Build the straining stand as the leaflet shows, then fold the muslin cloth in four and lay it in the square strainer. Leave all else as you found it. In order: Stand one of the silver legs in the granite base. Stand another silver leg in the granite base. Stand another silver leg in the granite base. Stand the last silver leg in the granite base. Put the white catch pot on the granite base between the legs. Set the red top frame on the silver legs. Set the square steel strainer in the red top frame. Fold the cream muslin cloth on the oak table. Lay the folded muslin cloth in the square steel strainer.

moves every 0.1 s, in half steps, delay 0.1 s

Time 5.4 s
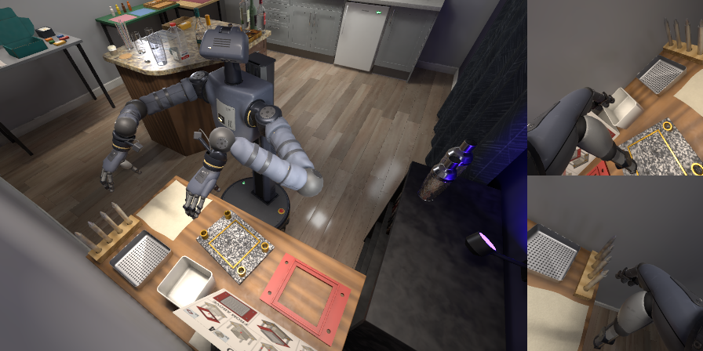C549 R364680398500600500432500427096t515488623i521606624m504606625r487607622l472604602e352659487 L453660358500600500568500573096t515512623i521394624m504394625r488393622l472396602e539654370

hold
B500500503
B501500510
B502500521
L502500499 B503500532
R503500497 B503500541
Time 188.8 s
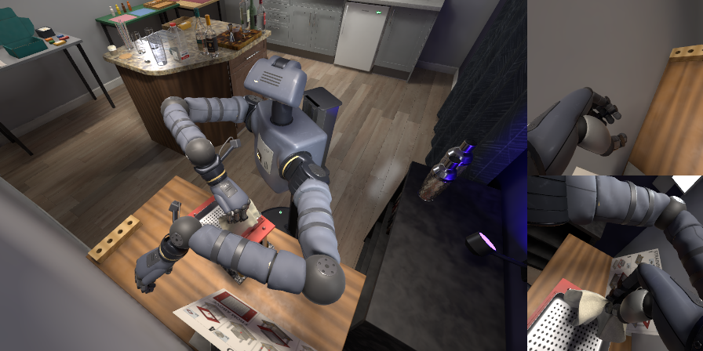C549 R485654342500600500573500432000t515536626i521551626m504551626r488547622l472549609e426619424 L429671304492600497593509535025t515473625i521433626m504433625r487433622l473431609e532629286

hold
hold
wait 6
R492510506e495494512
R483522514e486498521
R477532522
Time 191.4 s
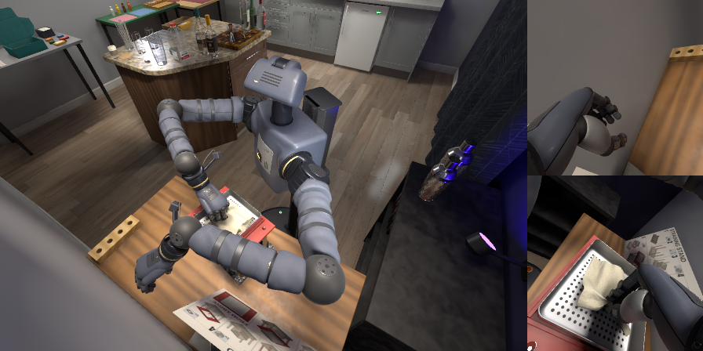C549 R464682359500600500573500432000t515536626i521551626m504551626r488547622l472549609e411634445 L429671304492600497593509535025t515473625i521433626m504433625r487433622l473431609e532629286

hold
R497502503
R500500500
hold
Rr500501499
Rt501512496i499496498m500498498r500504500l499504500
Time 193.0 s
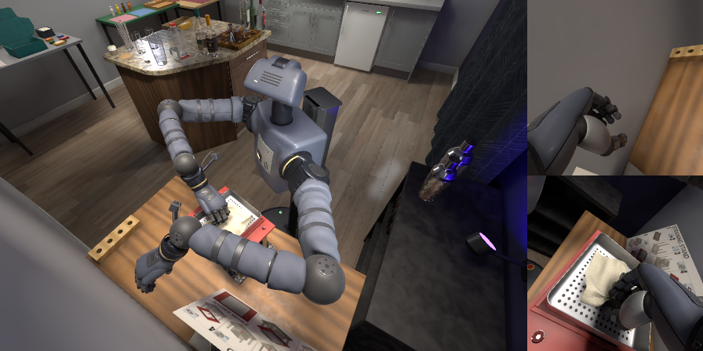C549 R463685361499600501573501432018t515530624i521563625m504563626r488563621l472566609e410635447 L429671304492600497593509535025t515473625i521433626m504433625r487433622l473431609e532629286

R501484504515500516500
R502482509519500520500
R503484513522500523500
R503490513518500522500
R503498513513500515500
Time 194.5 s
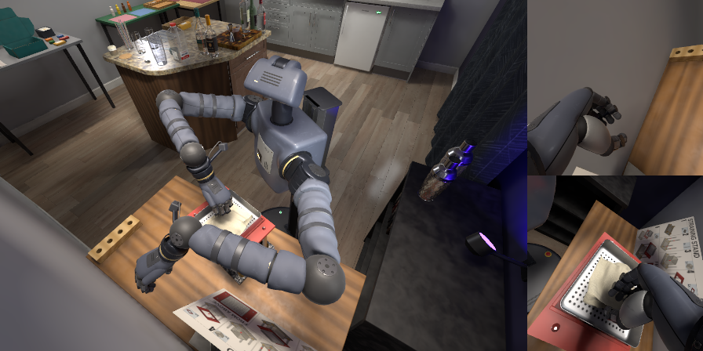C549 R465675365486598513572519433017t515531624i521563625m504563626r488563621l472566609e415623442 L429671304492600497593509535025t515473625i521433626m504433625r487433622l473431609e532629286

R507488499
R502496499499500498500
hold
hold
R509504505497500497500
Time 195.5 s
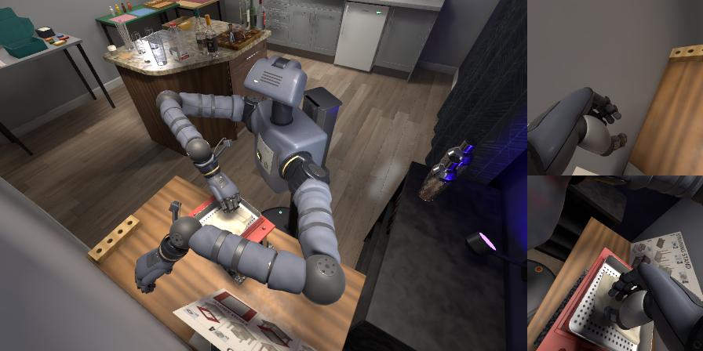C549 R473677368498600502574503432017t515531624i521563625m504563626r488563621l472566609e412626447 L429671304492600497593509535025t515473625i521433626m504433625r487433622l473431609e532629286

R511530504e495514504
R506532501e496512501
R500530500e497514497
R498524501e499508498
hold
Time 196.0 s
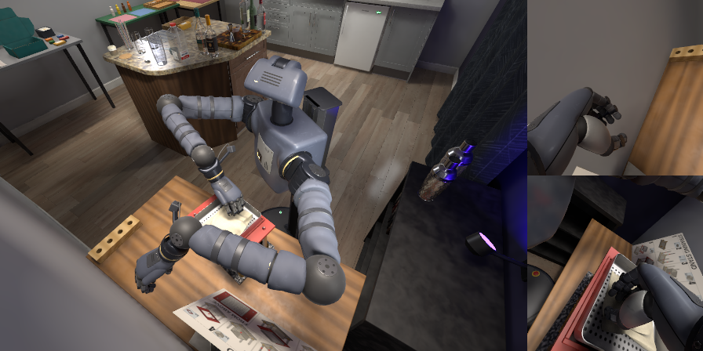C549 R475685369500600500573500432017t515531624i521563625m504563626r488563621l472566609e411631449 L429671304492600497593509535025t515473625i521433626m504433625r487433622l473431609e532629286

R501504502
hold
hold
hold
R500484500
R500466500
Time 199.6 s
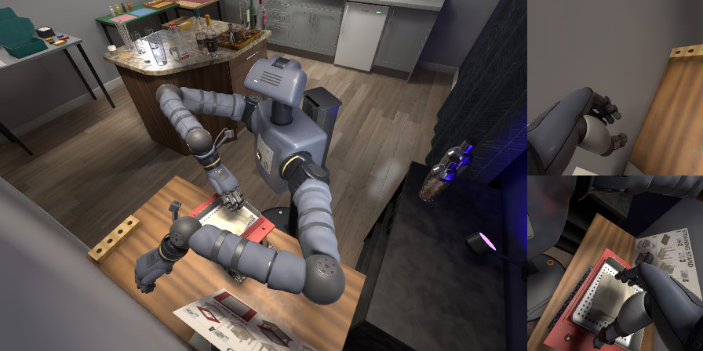C549 R472669365487598513572519433096t515488623i521604625m504607625r487606621l472604602e419618438 L429671304492600497593509535025t515473625i521433626m504433625r487433622l473431609e532629286

R501524448
R501522473501500502500
R498514491
R499504498
hold
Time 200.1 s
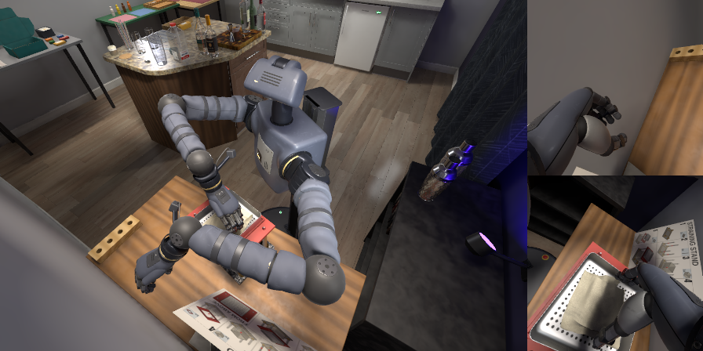C549 R472674355484597516572522434096t515488623i521604625m504607625r487607621l472604602e422620430 L429671304492600497593509535025t515473625i521433626m504433625r487433622l473431609e532629286

hold
hold
hold
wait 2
R500514503498500501500
R499530506
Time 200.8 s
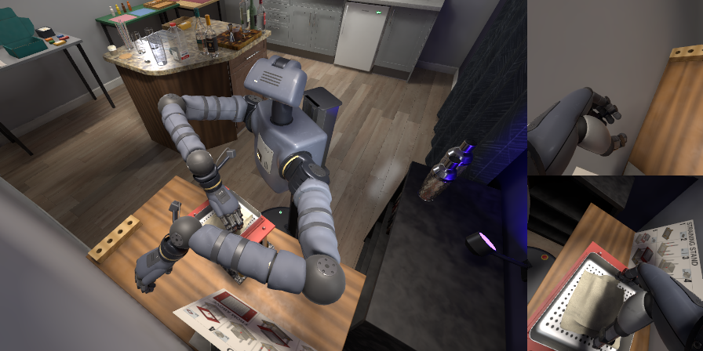C549 R472674355484598515572522434096t515488623i521604625m504607625r487607621l472604602e422620430 L429671304492600497593509535025t515473625i521433626m504433625r487433622l473431609e532629286

R499540506
R500540503e497510497
R500530500e500506497
R500520500
R501510502
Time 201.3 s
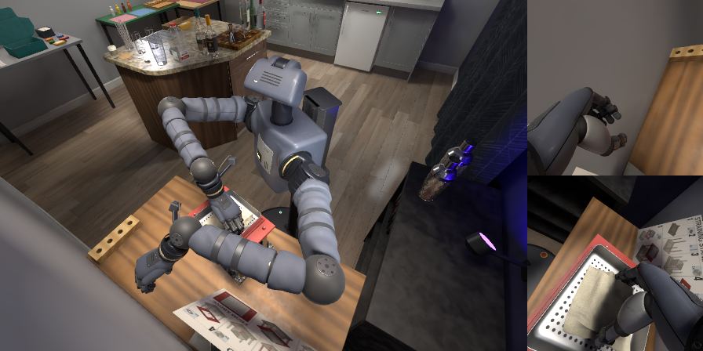C549 R472683356484598515572522434096t515488623i521604625m504606625r487607621l472604602e420623430 L429671304492600497593509535025t515473625i521433626m504433625r487433622l473431609e532629286

hold
R500502500501500502500m501500500
R500502500
hold
R497500503m500500501
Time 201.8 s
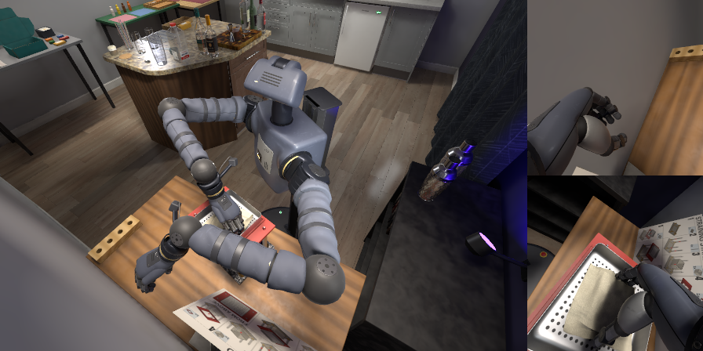C549 R472683356483598515571522434096t515488623i521604625m504606625r487607621l472604602e420623430 L429671304492600497593509535025t515473625i521433626m504433625r487433622l473431609e532629286

R491500502
R488500505
R487502503
R487502503
R487502503
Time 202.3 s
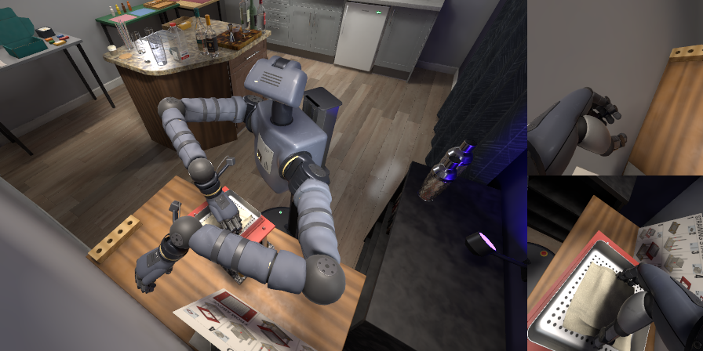C549 R470683356483598515572522434096t515488623i521604625m504607626r487607621l472604602e420624431 L429671304492600497593509535025t515473625i521433626m504433625r487433622l473431609e532629286

R491498502
R496494501m500499500
R500478500
R500460500
R501444502
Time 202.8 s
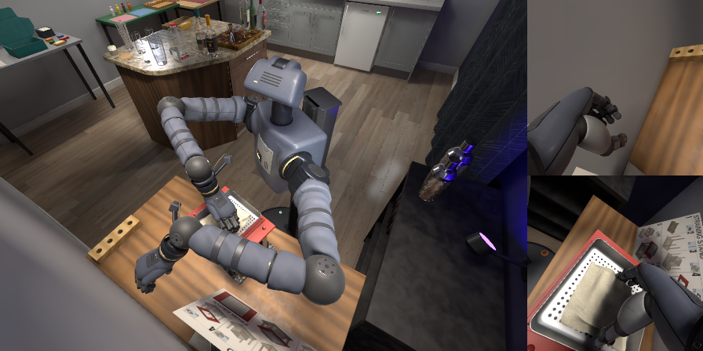C549 R468680356483597515572523434096t515488623i521604625m504606626r487607621l472604602e419624432 L429671304492600497593509535025t515473625i521433626m504433625r487433622l473431609e532629286

R501438502e509470505
R500458500e508476504
hold
hold
hold
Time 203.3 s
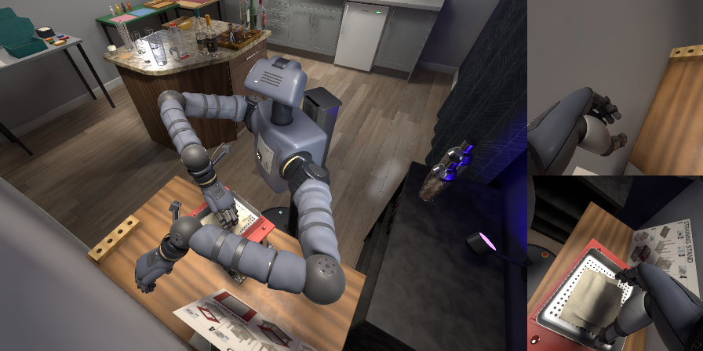C549 R468670357483597515571523434096t515488623i521604625m504606626r487607621l472604602e421618433 L429671304492600497593509535025t515473625i521433626m504433625r487433622l473431609e532629286

hold
R501484502
R500466500
R500446500
R501434502
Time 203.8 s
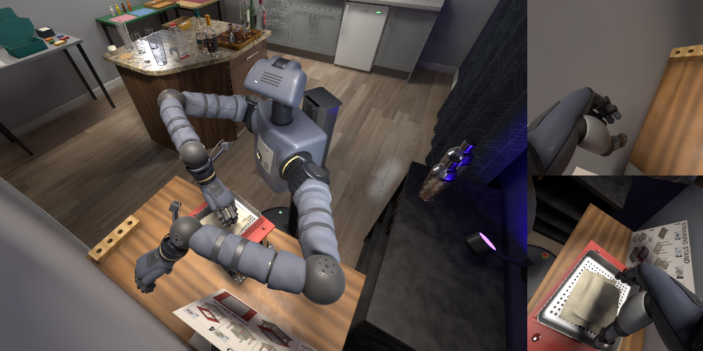C549 R468664356483597515571523434096t515488623i521604625m504606626r487607621l472604602e422616434 L429671304492600497593509535025t515473625i521433626m504433625r487433622l473431609e532629286

R501432507e512468508
R498442517e507470518
R496460539e495478535
R495478563
R493486586
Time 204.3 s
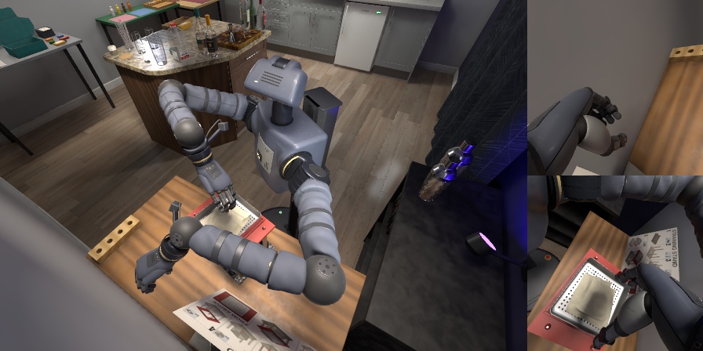C549 R468651362483597515571523434096t515488623i521604625m504606626r487607621l472604602e423611438 L429671304492600497593509535025t515473625i521433626m504433625r487433622l473431609e532629286

R491486600
R492486604e478498593
R494486603e485498595
R494488593e488502587
R495490579
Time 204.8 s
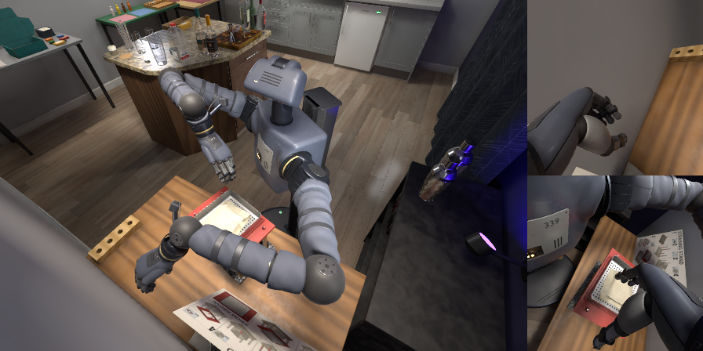C549 R466648388483597514571522434096t515488623i521604625m504606626r487607621l472604602e417610460 L429671304492600497593509535025t515473625i521433626m504433625r487433622l473431609e532629286

R496492555
R498496533
R500498513
hold
R500500500
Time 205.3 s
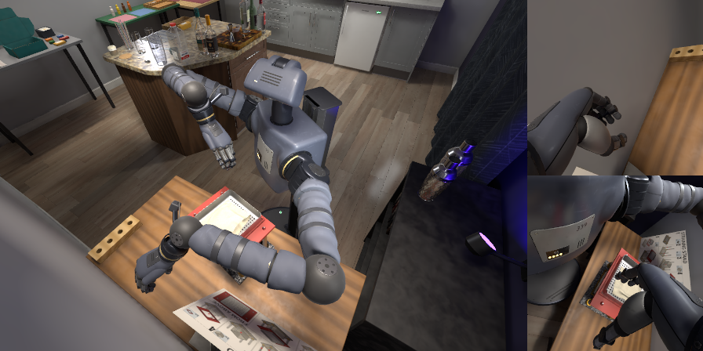C549 R465647399483597515571523434096t515488623i521604625m504606626r487607621l472604602e416611472 L429671304492600497593509535025t515473625i521433626m504433625r487433622l473431609e532629286

hold
hold
hold
hold
hold
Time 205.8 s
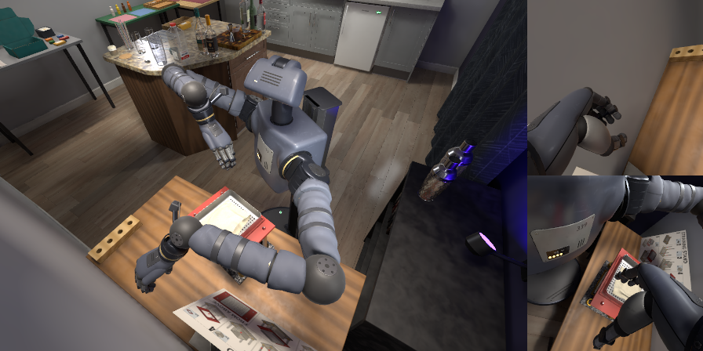C549 R465647399483597515571523434096t515488623i521604625m504606626r487607621l472604602e416612472 L429671304492600497593509535025t515473625i521433626m504433625r487433622l473431609e532629286

hold
hold
hold
hold
hold
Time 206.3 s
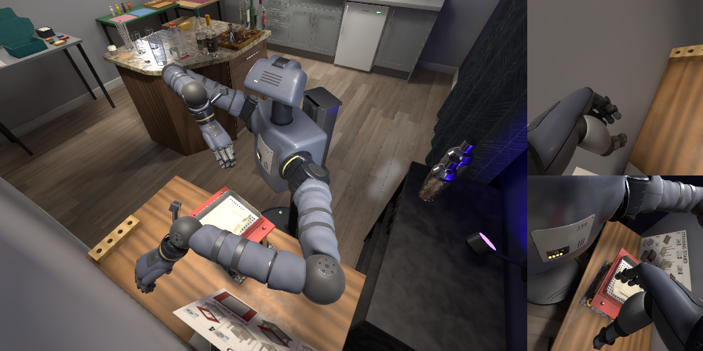C549 R465647399483597515571523434096t515488623i521604625m504606626r487607621l472604602e415612472 L429671304492600497593509535025t515473625i521433626m504433625r487433622l473431609e532629286

done
